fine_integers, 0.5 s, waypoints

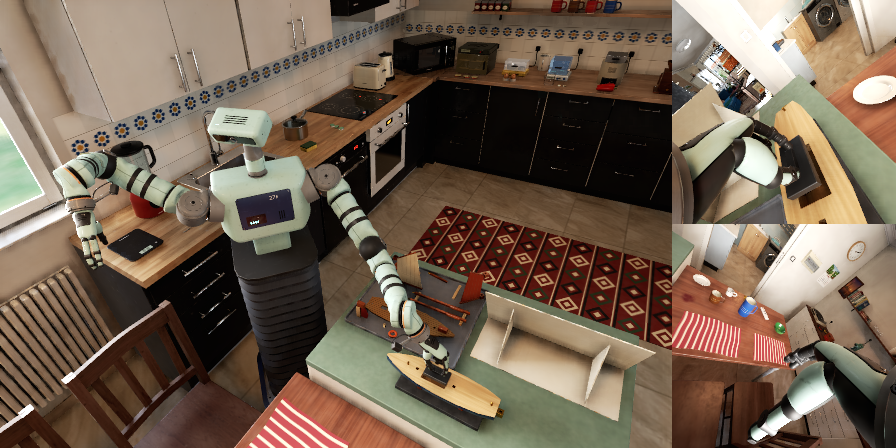R 315 -445 540, 0 0 -100, 100 0 0, 81, tips 13 -10 103, 18 89 104, 3 90 105. L 661 363 126, 9 0 -100, -63 -77 -6, 11, tips 11 -26 105, 19 -63 107, 5 -36 62. Base. Camera 1267 -38 1164, -79 19 -58, 28 96 -7
31466,-44544,53980,-22188,-22231,14,8060,1261,-1034,10330,1784,8898,10428,339,8962,10529,66116,36256,12596,-29228,10503,-1291,1064,1085,-2619,10454,1949,-6255,10723,525,-3630,6232,0,0,0

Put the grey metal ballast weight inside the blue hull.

31410,-44522,54008,-22188,-22232,12,8060,1258,-1031,10331,1785,8896,10429,337,8961,10529,66010,36258,11973,-29218,10528,-1336,35,1412,-3930,10042,1854,-5058,10490,523,-3661,6173,-2,-1,-5
